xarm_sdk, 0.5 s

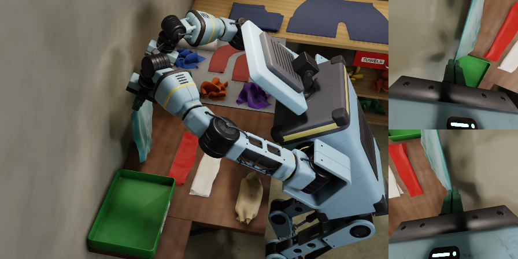R 677 -83 335, 37 12 -92, 93 -2 37, 2. L 679 115 339, 38 -8 -92, -93 -2 -38, 2. Base. Camera 260 1348 1387, 13 -74 -67, -98 -20 3
right.set_servo_cartesian([677.2, -83.5, 334.6, 158.1, -6.9, 91.8])
right.set_gripper_position(14)
left.set_servo_cartesian([679.0, 115.2, 338.6, -157.7, -4.8, -90.8])
left.set_gripper_position(14)
base.move(0.0, 0.0, 0.0)

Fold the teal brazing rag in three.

right.set_servo_cartesian([682.1, -84.7, 335.9, 157.5, -4.6, 90.9])
right.set_gripper_position(0)
left.set_servo_cartesian([683.8, 116.8, 335.6, -157.6, -4.8, -90.7])
left.set_gripper_position(0)
base.move(-0.1, 0.0, 0.0)
